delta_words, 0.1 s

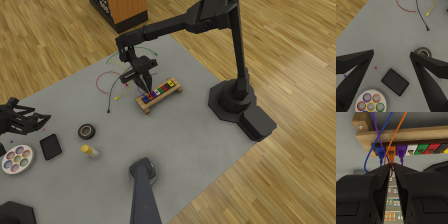R -77 569 374, 38 77 -52, 80 1 60, 5. L -438 519 249, 19 83 53, 93 2 -37, 66. Camera 647, 0 90 44, 100 0 0

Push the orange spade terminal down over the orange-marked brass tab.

R right 1 down 1 near 2 close 1 L right 0 tipaway 0
